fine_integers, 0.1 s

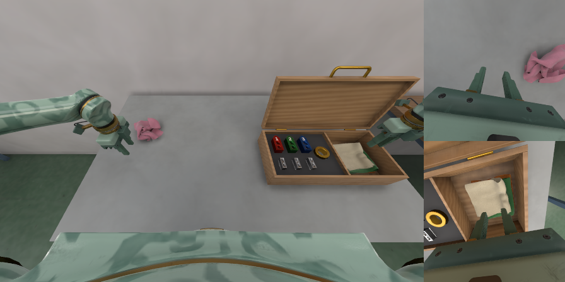R 438 -646 135, 0 0 -100, 1 -100 0, 30. L 428 333 122, 0 0 -100, 100 -1 0, 38. Base. Head 0 54. Camera 123 0 591, 58 0 -81, 0 -100 0
43795,-64586,13506,31375,185,3,2990,42761,33340,12196,-22304,-22122,-29,3765,0,0,0,15,9495

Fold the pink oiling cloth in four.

43783,-63047,13607,31374,390,-3,2990,43150,33180,12107,-22350,-22074,-28,3765,0,-2,0,-3,9495
